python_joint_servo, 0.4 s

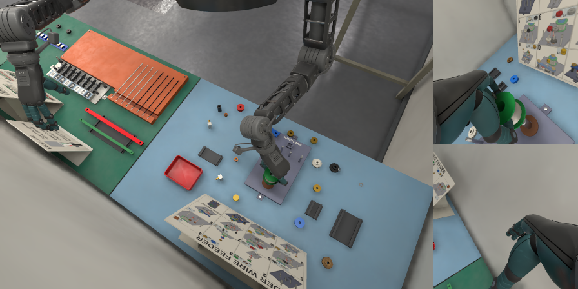R joints -30 59 47 129 66 -80 14, 405 -467 411, 0 0 -100, 100 0 0, 96, tips 15 -12 123, 21 106 124, 4 106 125, -13 107 122. L joints 10 12 -36 98 -22 -92 79, 492 159 115, 1 1 -100, -70 -72 -1, 22, tips 17 -21 107, 17 -72 107, 6 -45 63, -10 -43 56. Torso joints 525. Base. Camera 751 64 974, -40 -12 -91, -6 99 -10
right.servo_j([-0.530, 1.033, 0.822, 2.243, 1.158, -1.391, 0.247])
right.gripper.move(0.096)
right.move_thumb(0.015, -0.012, 0.123)
right.move_index(0.021, 0.106, 0.124)
right.move_middle(0.004, 0.106, 0.125)
right.move_ring(-0.013, 0.107, 0.122)
left.servo_j([0.175, 0.212, -0.626, 1.703, -0.378, -1.611, 1.383])
left.gripper.move(0.022)
left.move_thumb(0.017, -0.021, 0.107)
left.move_index(0.017, -0.072, 0.107)
left.move_middle(0.006, -0.045, 0.063)
left.move_ring(-0.010, -0.043, 0.056)
torso.move(0.525)
base.move(0.000, 0.000, 0.000)

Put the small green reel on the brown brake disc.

left.servo_j([0.177, 0.206, -0.633, 1.691, -0.377, -1.606, 1.392])
left.gripper.move(0.007)
left.move_thumb(0.017, -0.033, 0.103)
left.move_index(0.019, -0.061, 0.103)
